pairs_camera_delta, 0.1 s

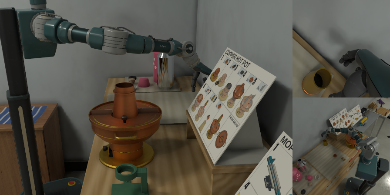R 268 -43 1440, 2 94 34, 97 -9 21, 78, tips 15 0 125, 24 93 125, 7 93 125, -10 40 66, -21 40 59. Base. Camera 623, -1 -94 -34

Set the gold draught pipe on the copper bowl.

position x=-1 y=+2 z=+3 rotation rx=+0.0 ry=+0.0 rz=+0.0 grip=+1 thumb thumb_x=+0 thumb_y=+0 thumb_z=+0 index index_x=+0 index_y=+0 index_z=+0 middle middle_x=+0 middle_y=+0 middle_z=+0 ring ring_x=+0 ring_y=+0 ring_z=+0 little little_x=-1 little_y=+0 little_z=-1 | base forward=+0 left=+0 turn_left=+0.0
